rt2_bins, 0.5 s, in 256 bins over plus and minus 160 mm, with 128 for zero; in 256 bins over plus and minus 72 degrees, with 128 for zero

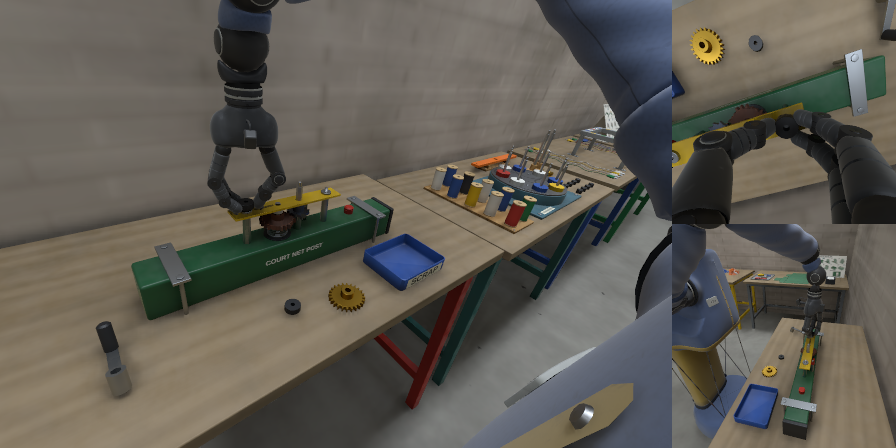R 676 -56 179, 0 0 -100, 35 94 0, 19, tips 0 -21 175, 15 21 177, -15 20 177. Camera 152 163 472, 65 -56 -51, -60 -79 11

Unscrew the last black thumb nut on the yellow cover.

0 130 126 128 128 128 220 248 128 128 128 128 128 128 128 128 128
